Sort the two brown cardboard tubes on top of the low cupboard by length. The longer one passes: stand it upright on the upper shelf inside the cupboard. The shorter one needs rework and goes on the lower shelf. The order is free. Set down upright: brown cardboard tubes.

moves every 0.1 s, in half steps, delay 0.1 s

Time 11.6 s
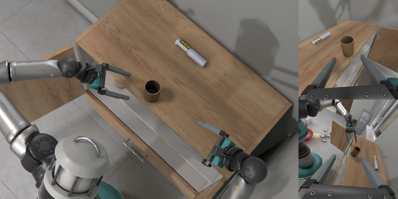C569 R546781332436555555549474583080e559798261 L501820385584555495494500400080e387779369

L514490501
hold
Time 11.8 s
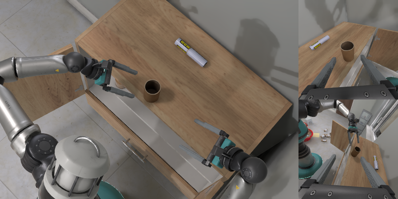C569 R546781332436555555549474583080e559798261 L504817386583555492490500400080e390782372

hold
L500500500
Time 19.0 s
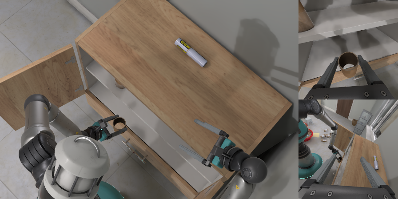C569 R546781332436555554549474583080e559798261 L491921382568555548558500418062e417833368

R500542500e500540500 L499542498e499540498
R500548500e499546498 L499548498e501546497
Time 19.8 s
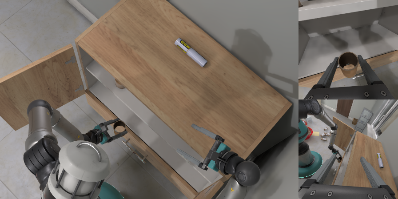C569 R546794332436555554549474583080e559812262 L491934382568555548557500418062e416846367

L499502498
hold
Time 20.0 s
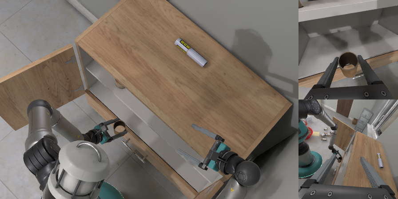C569 R546794332436555554549474583080e559812262 L492934382568555548557500418062e416846367

L505504504500498500500
L517506513500496500500
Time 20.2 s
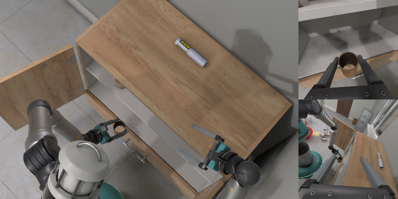C569 R546794332436555554549474583080e559812261 L491934382568555548557500418062e416846367

L534512526500492500500
L552520543500486500500
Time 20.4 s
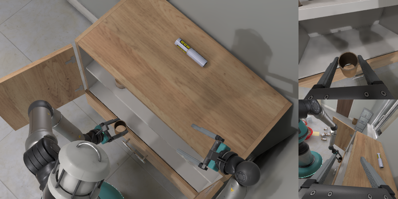C569 R546794332436555554549474583080e559812261 L493935383568555549559500419062e417847367

L562524551500484500500
L561524550500484500500
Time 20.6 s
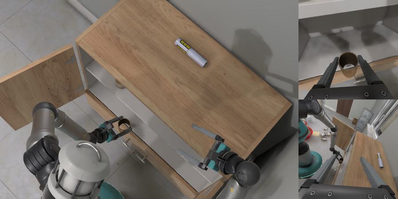C569 R546794332436555554549474583080e559812261 L498937388565555552562500422062e422850366

L554522542500486500500
L544520534498488501500
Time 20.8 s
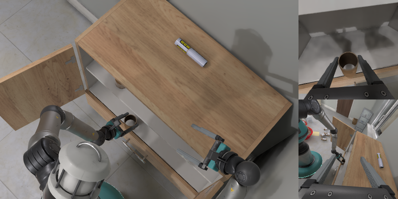C569 R546794332436555554549474583080e559812261 L505940393562555556567500426062e429853364

L532520525498492501500
L520522518500494500500
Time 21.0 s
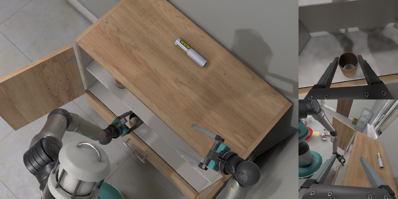C569 R546794332436555554549474583080e559812261 L510942397560555559570500429062e435855362

L514522512
L509520506501498502500
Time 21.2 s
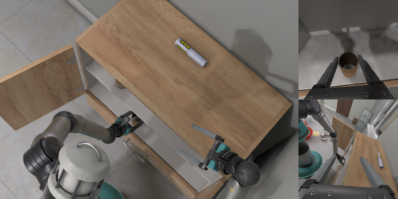C569 R546794332436555554549474583080e559812261 L513945399558555560572500431062e439857359

L504512502
L500506500
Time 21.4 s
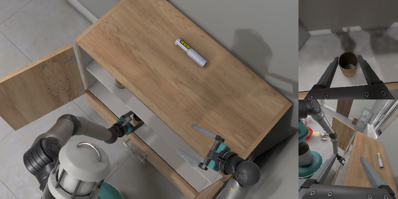C569 R546794332436555554549474583080e559812261 L514947400557555561573500431062e442859357

L499504498
hold
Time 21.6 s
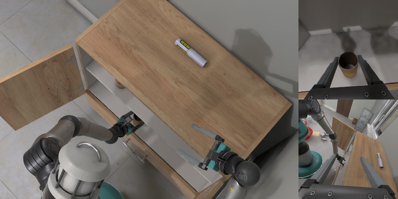C569 R546794332436555554549474583080e559812261 L514947400557555561573500431061e443859357

hold
L499502498500500500519
hold
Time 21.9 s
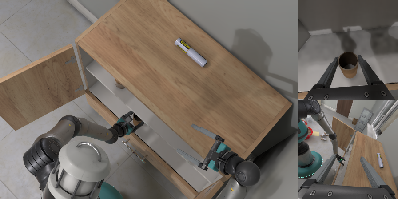C569 R546794332436555554549474583080e559812261 L514947400557555561573501431061e443859357

hold
hold
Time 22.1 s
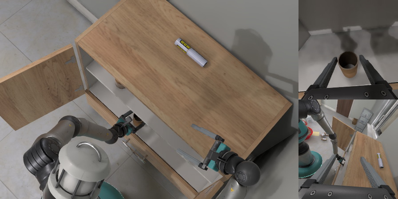C569 R546794332436555554549474583080e559812261 L514948400557555561573500431077e443859356

L495500496
L488500488
